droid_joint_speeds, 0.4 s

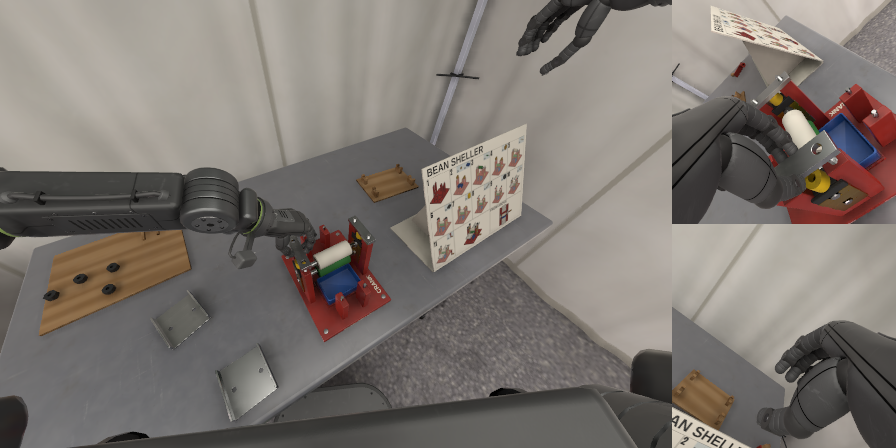R joints 110 71 -70 92 95 -75 4, 531 -361 1226, 28 10 -96, 90 33 29, 35, tips 12 15 104, 18 63 105, 3 63 105, -11 64 102, -23 65 92. L joints 103 48 -106 131 77 -44 25, 396 44 942, 0 0 -100, -43 90 0, 17, tips 12 -24 104, 20 -53 105, 6 -53 105, -8 -36 47, -18 -36 42. Torso joints 669. Base. Camera 130 -8 1335, 64 -6 -77, -9 -100 0

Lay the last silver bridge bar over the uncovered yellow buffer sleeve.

[0.00, 0.00, 0.00, 0.00, 0.00, 0.00, 0.00, 0.56, 0.000, 0.000, 0.000, 0.000, 0.000, 0.000, 0.000, 0.000, 0.000, 0.000, 0.000, 0.000, 0.000, 0.000, 0.000, 0.00, -0.01, 0.00, -0.01, 0.02, -0.03, 0.01, 0.97, 0.000, 0.000, 0.000, 0.000, 0.000, 0.000, 0.000, 0.000, 0.000, 0.000, 0.000, 0.000, 0.000, 0.000, 0.000, 0.000, 0.000, 0.000, 0.000]
